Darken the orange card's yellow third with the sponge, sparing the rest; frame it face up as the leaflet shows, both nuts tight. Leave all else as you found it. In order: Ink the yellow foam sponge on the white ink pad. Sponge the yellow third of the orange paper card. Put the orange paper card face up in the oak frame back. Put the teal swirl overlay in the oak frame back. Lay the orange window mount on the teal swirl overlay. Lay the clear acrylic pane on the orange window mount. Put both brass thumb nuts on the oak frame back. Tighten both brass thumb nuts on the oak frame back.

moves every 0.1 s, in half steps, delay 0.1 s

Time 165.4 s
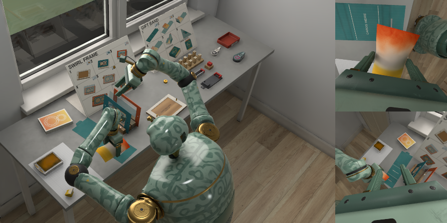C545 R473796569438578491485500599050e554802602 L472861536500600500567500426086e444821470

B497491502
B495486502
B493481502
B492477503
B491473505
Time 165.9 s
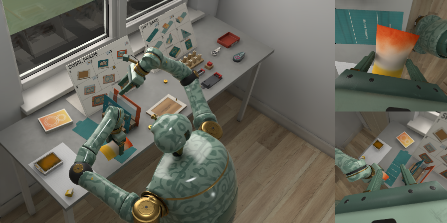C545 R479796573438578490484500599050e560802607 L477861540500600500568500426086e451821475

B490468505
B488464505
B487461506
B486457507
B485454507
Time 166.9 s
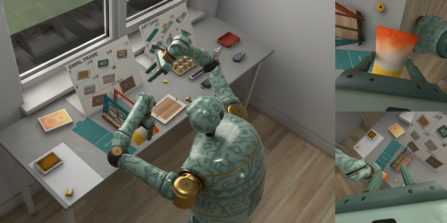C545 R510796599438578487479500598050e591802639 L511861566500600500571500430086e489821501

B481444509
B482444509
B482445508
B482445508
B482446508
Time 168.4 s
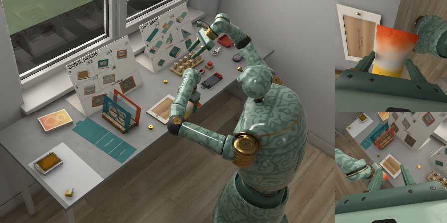C545 R561796647440578482471500596050e637802692 L564861615500600500577500436086e547821547

B493481503
B495486503
B497491501
B499495500
R500498498
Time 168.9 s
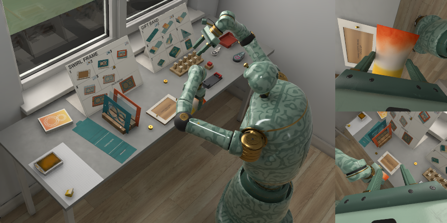C545 R566796653440578481470500596050e641802697 L570861620500600500577500437086e552821551

hold
hold
hold
R496498496 L490502497
R491498491 L478506496
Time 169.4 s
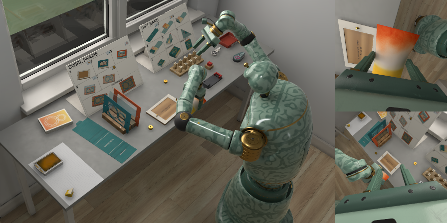C545 R566796653440578481470500596050e640802697 L569861620500600500577500437086e551821551

R489498489500500502500 L466510495
R489498491 L460512497
R489498491 L466510499
R490498493500502502500 L476508500
R496498496 L488504501
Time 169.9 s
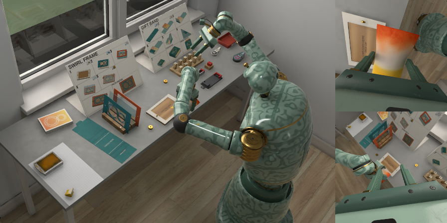C545 R563796650439577481471500596050e638801696 L560864619500600500577499437086e550821548

hold
hold
hold
hold
L490504505
L477512512
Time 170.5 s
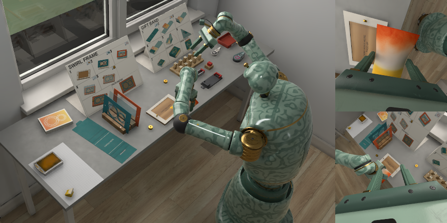C545 R563796650438577482471500596050e637801696 L558865620500600500577500437086e551821549

L460522525
L445530534
L435536539
L435538541502500502500
L447538534
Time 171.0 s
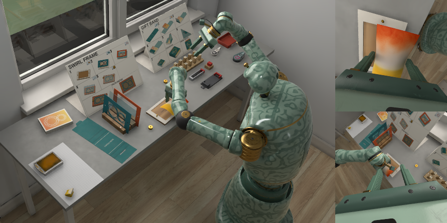C545 R562796650438577482471500596050e637801696 L544873629500600499577499437086e555823558

L462534523
L479530512
L494526504
L500520500500500502500
L500512500
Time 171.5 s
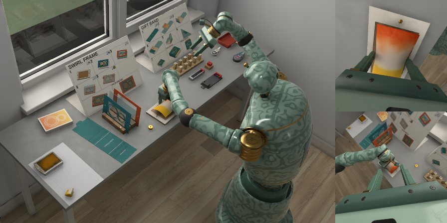C545 R562796650438577482471500596050e637801696 L538881632500600499577500437086e559826562

hold
L502500500500500500507
hold
hold
hold
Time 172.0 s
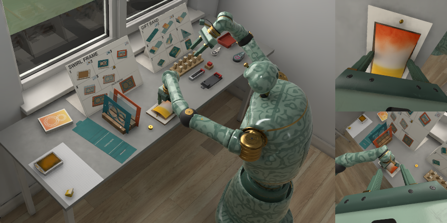C545 R563796650438577482471500596050e637801696 L538882632500600499577500437093e559827563

L500498498500500500506
hold
L500498500500500500507
hold
hold
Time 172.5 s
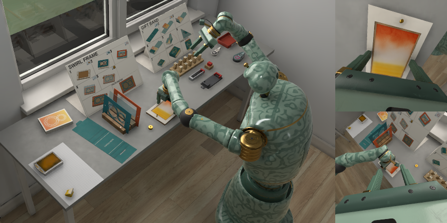C545 R563796650438577482471500596050e637801696 L538882632500600499577500437106e559827563

hold
R500506498 L502490498e498504496
R500516496500500500540 L502482498
R498532494500502502540 L500468500
R499544492500504502540 L502456500
R497556490500504502522 L500448496502496500500
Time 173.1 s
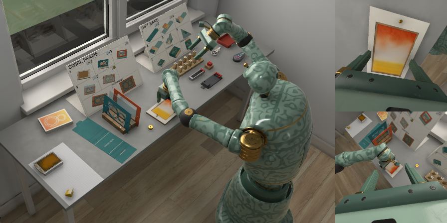C545 R562801649438576482472500596098e638806697 L538877632499600499577500437106e558824563

R495562490500504502500 L495448490506492502460
R495564490500504502500 L489456481510488503460
R497564488500504502500 L484466473512482503460
R495564488498504502500 L480478466516476503460
R495566490498504500500 L477486460518472503473
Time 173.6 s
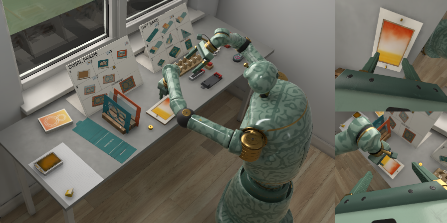C545 R561818646436575484476500597110e639817699 L535866628496600507584507446034e552821551

R495566490500504500500 L473488458520470504500
R495564490500504502500 L473486456520470504500
R495564490500504502500 L473486458520470504500
R495564490500504502500 L473486458520470504500
R495558490500504502500 L473488458520470504500
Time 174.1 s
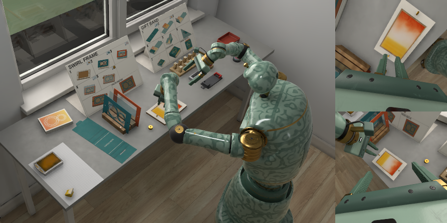C545 R559837644434574486480500598110e640828699 L528862616488596524595518474022e546828531

R497550492500504502500 L473486456520470505500
R498534494 L473486456520470505500
R500520496 L473486456520472504500e499508438
R500510498 L473486456520472504500e501500436
L473486458520470504500
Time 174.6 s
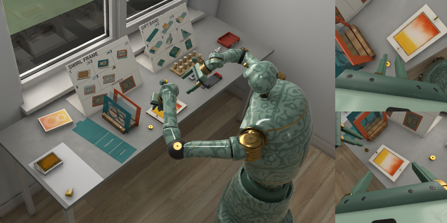C545 R557847642433573488482500598110e641833698 L521859604475590537597524506022e545832514

L469486460520470505500
L465486461518470505500
L463486463520470505500
L463486465520470505500e507510460
L460486467520472504500e507500462
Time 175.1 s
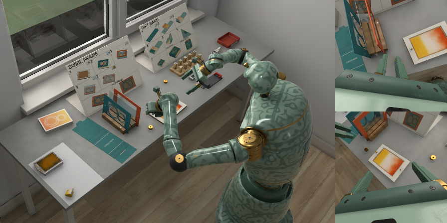C545 R558847642433573488482500598110e641833698 L512855594460580544590524537022e548836501

L460484469520472504500e509502467
L460484467520470505500
L461486465520470505500
L464486469518474505500
L470488474516478505500
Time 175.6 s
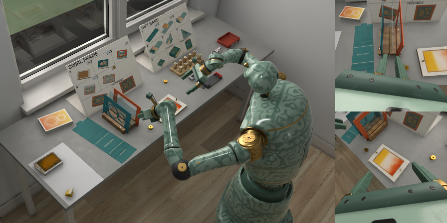C545 R557847642433573488482500598110e641833698 L501851585445570545575518564022e550838494

L479490482512484503500
L487494487506488502500e501496492
Le498492494
hold
hold
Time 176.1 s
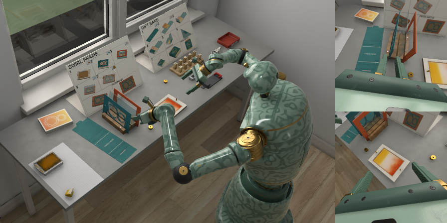C545 R557847642433573488482500598110e641833698 L497850581438565543567515573022e551838492

hold
hold
L493504508
L485512517
L476524522502500498500
L470532524e495502520
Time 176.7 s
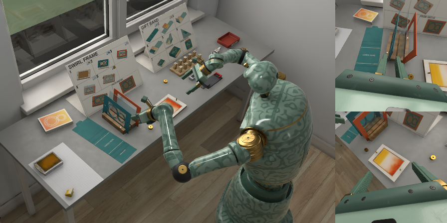C545 R558847642433573488482500598110e641833698 L493853584439566544567514573022e550839495

L472530520e495498520
L477522516500500502500e496504520
L485516511
L492510505
hold
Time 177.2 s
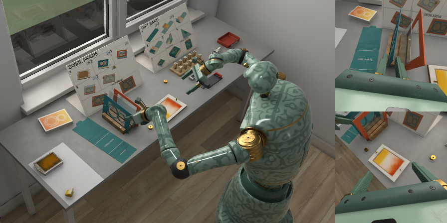C545 R557847642433573488482500598110e641833698 L488859588438566544567514573022e549840499

hold
L502498500500500500478
hold
hold
hold
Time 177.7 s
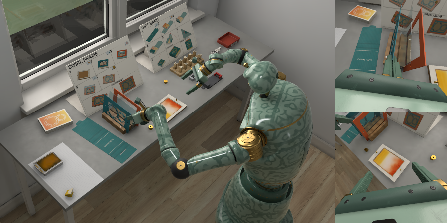C545 R557847642433573488482500598110e641833698 L488859589439566544567514573001e549840499

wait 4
L500492500
L502484500
L504470502
L504460502
L504444504
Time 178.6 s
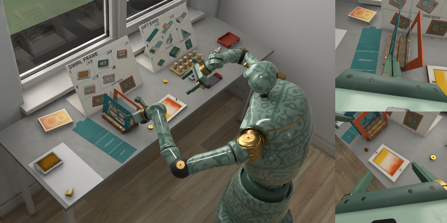C545 R557847642433573488482500598110e641833698 L488855589439566544567514573001e548837500

L504430504e489454507
L502412504e487436507
L500400502e489434511
L498394502
L498392502502500500500
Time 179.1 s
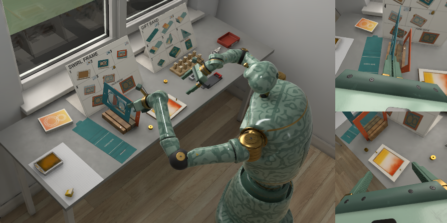C545 R557847642433573488482500598110e641833698 L488833590438566543567515573001e545822503

L498396500
L494404496
L491426489500504504500
L491448485499508510500
L501468488497514518500
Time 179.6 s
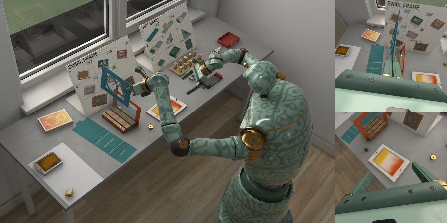C545 R558847642433573488482500598110e641833698 L486809589438565544568516572001e545810506

L516478495496520524500
L524484502494522526500
L528486502494524528500
L528486504494524528500
L528484504494524528500
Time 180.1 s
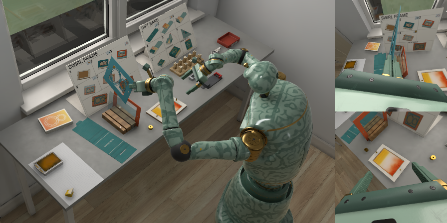C545 R557847642433573488482500598110e641833698 L491804588434553554575535556001e547813499

L530486506494524526500
L530492506494524526500
L529502508494524526500
L527516512494524528500
L527530516494524528500
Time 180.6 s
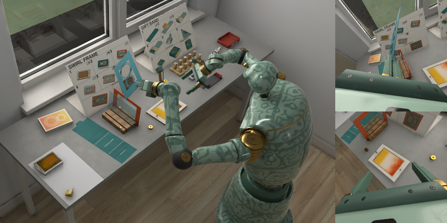C545 R558847642433573488482500598110e641833698 L498803591436540566574557536001e548818492

L527542518494524528500
L529546520494524526500
L529546520494524526500
L529546520494526528500
L529548518494526528500
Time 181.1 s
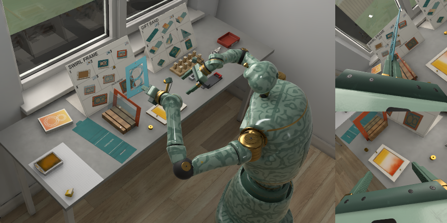C545 R558847642433573488482500598110e641833698 L506815596444529577562576516001e551827487

L529548518494524526500e511538489
L531546518494524526500
L529546518494524528500
L529548518494524528500
L529548518494524528500
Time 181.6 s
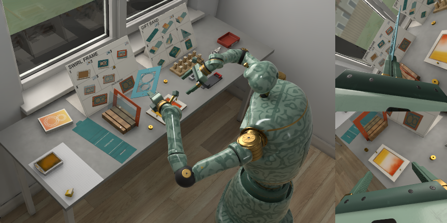C545 R557847642433573488482500598110e641833698 L513828601457521587542591499001e554835484

L531548518494524526500
L531548518494524526500
L531548518494524528500
L531548516494524528500
L531548516494526526500
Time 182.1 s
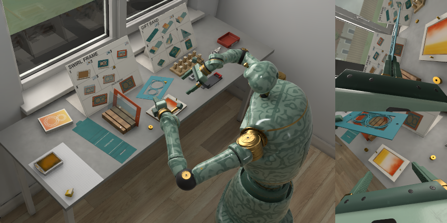C545 R557847642433573488482500598110e641833698 L522841607472518594516598486001e554837484

L531548518494526526500
L531548518494524528500
L527548516494520526500
L523546512494518522500
L517544507495514514500
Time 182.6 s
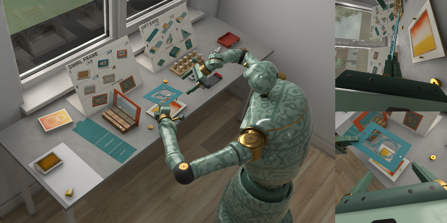C545 R557847642433573488482500598110e641833698 L529855611489518598489597480001e550828488

L510538503498506506500
L506530502498502502500
L502518500
L500508500
hold
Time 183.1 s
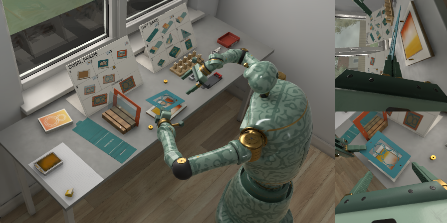C545 R557847642433573488482500598110e641833698 L531863612493520598483596479001e550828491

hold
hold
hold
L508500499502502498500
L514502499
L516502501502502498500
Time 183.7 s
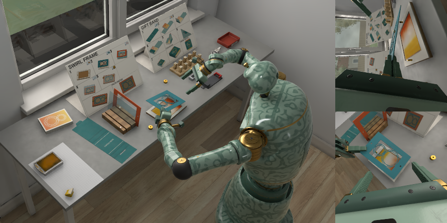C545 R557847642433573488482500598110e641833698 L532864612494519598484597480001e550829490

L516504501502502498500
L510508501502502500500
L504512498
hold
hold
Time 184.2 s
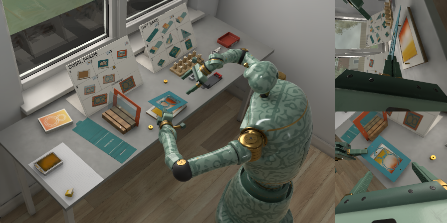C545 R557847642433573488482500598110e641833698 L534866612495518598484597481001e550831490

hold
L500506500
L500512500
L500512498
L502508498
L502506498
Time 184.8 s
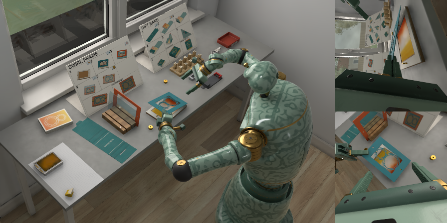C545 R557847642433573488482500598110e641833698 L534868612495518598484597481001e550833491

L500508498
L500512500
L502512500498502500522
L502504500502500498500
L502494502506500496523
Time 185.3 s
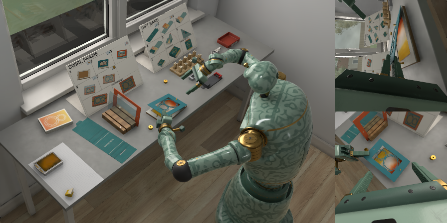C545 R557847642433573488482500598110e641833698 L534871612496518598485597481023e550834491

L502490500506500494500
L502488500506500494522
L502488500506500494500
L502488500508500495522
L500488498508500495500
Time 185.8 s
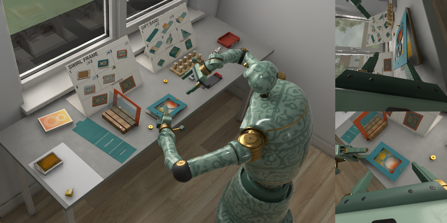C545 R557847642433573488482500598110e641833698 L534868612496512599490599487082e550834491

L500488498506500494521
L500488498506500494500
L500492496506500494500
L497494492
L493494487502500500500
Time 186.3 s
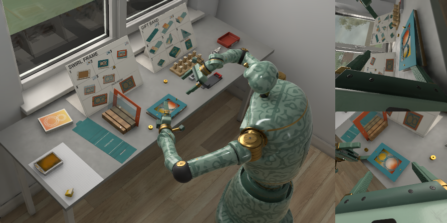C545 R557847642433573488482500598110e641833698 L534866611496506600495600494110e551834490

L491496487
L493498487
L497496492
hold
hold
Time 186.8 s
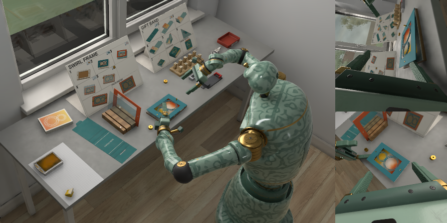C545 R557847642433573488482500598110e641833698 L532865609496506600494600494110e551832489

hold
L500500500
L500502500
L500504500
hold
L496500494
L493498487
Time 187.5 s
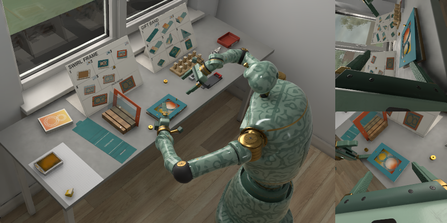C545 R557847642433573488482500598110e641833698 L532866609497506600495600494110e551832489

L488498479
L484496473
L488490477
L493480485
L496454494
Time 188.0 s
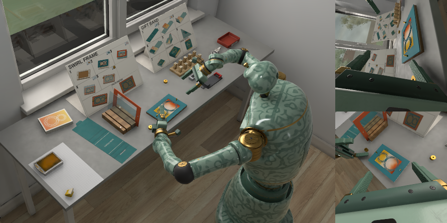C545 R557847642433573488482500598110e641833698 L528865603496506600494600494110e552829486

L500436498
L502448500
L502470500
L500486500
hold
